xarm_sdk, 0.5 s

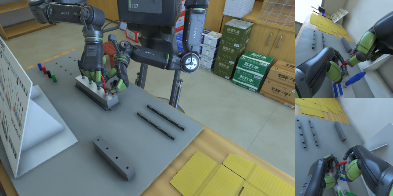R 492 -35 940, -4 2 -100, 97 24 -4, 7, tips 18 31 106, 19 62 108, 6 44 65, -10 42 58, -22 41 52. L 495 -34 898, 81 -44 -39, -48 -88 0, 0, tips 18 -35 106, 19 -56 108, 7 -45 62, -10 -43 55, -22 -42 51. Base. Camera 981 314 1361, -71 -26 -66, -32 95 -3
right.set_servo_cartesian([491.8, -35.0, 939.7, -177.8, -1.8, 104.0])
right.set_gripper_position(62)
right.move_thumb(18.0, 31.3, 106.2)
right.move_index(19.2, 62.3, 108.2)
right.move_middle(6.2, 44.1, 65.1)
right.move_ring(-9.7, 41.9, 58.0)
right.move_little(-22.2, 41.3, 52.3)
left.set_servo_cartesian([495.1, -34.3, 898.3, 179.6, -67.2, -28.3])
left.set_gripper_position(2)
left.move_thumb(18.4, -35.2, 106.0)
left.move_index(18.5, -55.9, 108.2)
left.move_middle(6.5, -45.1, 62.1)
left.move_ring(-9.8, -43.5, 55.5)
left.move_little(-21.9, -41.5, 51.0)
base.move(0.0, 0.0, 0.0)

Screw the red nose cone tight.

right.set_servo_cartesian([492.8, -33.7, 940.2, -180.4, -2.9, 155.3])
right.set_gripper_position(64)
right.move_thumb(17.8, 31.5, 106.1)
right.move_index(18.2, 62.3, 108.2)
right.move_middle(6.2, 44.1, 71.1)
right.move_ring(-9.7, 40.9, 63.1)
right.move_little(-21.2, 40.2, 56.4)
left.set_servo_cartesian([494.6, -34.8, 898.0, 179.5, -67.1, -28.2])
left.set_gripper_position(0)
left.move_thumb(19.6, -46.2, 100.0)
left.move_index(21.4, -43.7, 100.1)
left.move_ring(-9.9, -43.7, 55.3)
left.move_little(-21.4, -41.0, 51.7)
base.move(-0.2, -0.1, 0.0)
